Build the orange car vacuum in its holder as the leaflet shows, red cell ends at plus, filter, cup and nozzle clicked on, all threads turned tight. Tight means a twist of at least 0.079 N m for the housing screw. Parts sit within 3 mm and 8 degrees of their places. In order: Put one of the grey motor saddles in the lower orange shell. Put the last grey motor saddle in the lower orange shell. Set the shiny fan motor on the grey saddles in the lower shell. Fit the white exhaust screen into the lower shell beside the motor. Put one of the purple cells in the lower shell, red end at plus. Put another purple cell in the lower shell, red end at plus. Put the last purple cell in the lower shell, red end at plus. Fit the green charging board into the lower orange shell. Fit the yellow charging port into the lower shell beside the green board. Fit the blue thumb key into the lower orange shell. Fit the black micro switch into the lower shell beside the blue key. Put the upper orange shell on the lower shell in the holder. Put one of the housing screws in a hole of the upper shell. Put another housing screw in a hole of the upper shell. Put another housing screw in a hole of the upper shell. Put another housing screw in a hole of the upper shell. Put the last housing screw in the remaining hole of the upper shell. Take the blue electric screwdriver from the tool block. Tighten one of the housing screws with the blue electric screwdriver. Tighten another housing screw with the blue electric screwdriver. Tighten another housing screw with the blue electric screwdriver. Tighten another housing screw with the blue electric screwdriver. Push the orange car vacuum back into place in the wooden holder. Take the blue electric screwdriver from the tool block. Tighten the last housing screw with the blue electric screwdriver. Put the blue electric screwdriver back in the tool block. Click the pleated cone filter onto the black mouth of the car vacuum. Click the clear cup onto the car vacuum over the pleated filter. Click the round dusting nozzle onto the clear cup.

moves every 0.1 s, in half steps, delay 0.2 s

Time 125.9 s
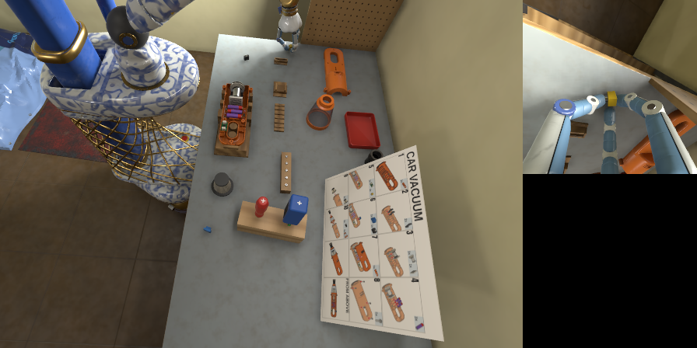C564 R550698498520598494597480486013t500485645i513509646m489506644e488596450

R497474494t500505497
R490466481500502500500t500506497i496492497
R481464460502504502500
R469464437502506502500
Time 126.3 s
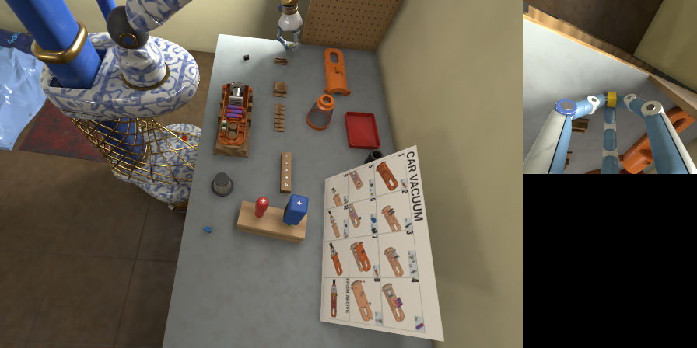C564 R550695497520598493597479486010t500484646i511509646m493504643e487594450

R458466414502508504500e464442434
R450470399502510504500
R448474393504510504500
R446474393505510506500i497492497
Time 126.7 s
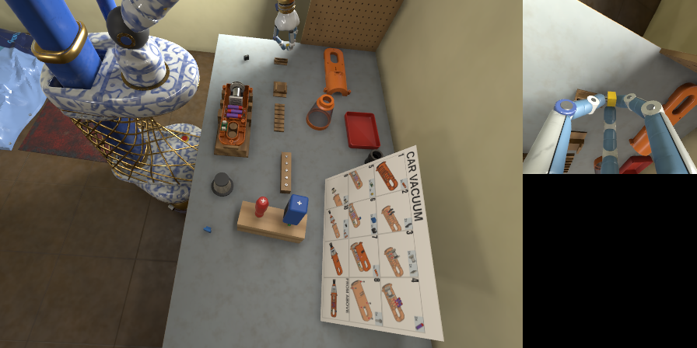C564 R543687485519598494596480482010t500484646i512509646m493504643e481583440

R448474393503510506500
R448474393503510506500
R448474395503510506500e434462449
R448474393502510504500e431466455
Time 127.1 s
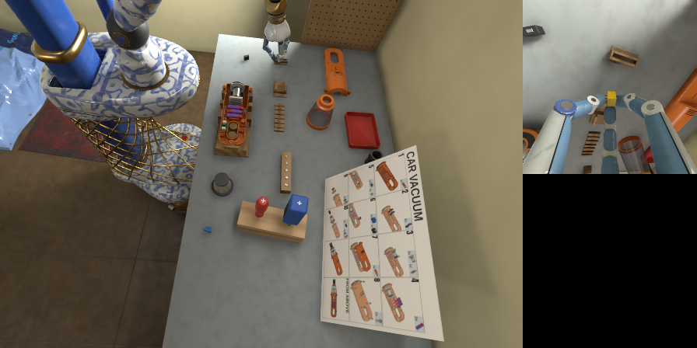C564 R532681461517599496595483474010t500484646i513509646m493504643e468571426

R448474393502510504500
R448474393503510506500
R448474393503510506500
R446478393503510506500
